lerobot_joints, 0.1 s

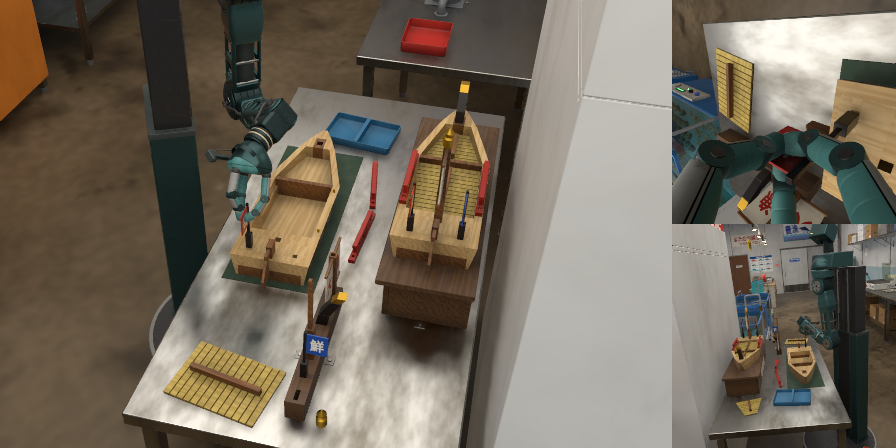R joints 79 -14 132 -59 -69 -109, 6 -355 176, -26 -58 -77, 75 39 -54, 0, tips 0 -6 151, 5 3 151, -8 5 152. Torso joints 727. Base. Camera -146 -1732 1294, 20 74 -64, 97 -23 2
{"j1.pos": 78.5, "j2.pos": -13.9, "j3.pos": 132.5, "j4.pos": -59.4, "j5.pos": -69.0, "j6.pos": -109.0, "grip.pos": 0, "thumb_x.pos": 0.0, "thumb_y.pos": -5.9, "thumb_z.pos": 150.8, "index_x.pos": 5.2, "index_y.pos": 3.0, "index_z.pos": 151.4, "middle_x.pos": -8.4, "middle_y.pos": 4.9, "middle_z.pos": 151.6, "t1.pos": 727.1, "forward.pos": 0.0, "left.pos": 0.0, "turn_left.pos": 0.0}

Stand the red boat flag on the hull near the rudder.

{"j1.pos": 78.6, "j2.pos": -14.4, "j3.pos": 131.2, "j4.pos": -59.9, "j5.pos": -68.0, "j6.pos": -107.3, "grip.pos": 26, "thumb_x.pos": 0.0, "thumb_y.pos": 20.9, "thumb_z.pos": 130.9, "index_x.pos": -28.8, "index_y.pos": -16.7, "index_z.pos": 117.4, "middle_x.pos": 25.6, "middle_y.pos": -15.2, "middle_z.pos": 119.6, "t1.pos": 727.1, "forward.pos": 0.0, "left.pos": 0.0, "turn_left.pos": 0.0}
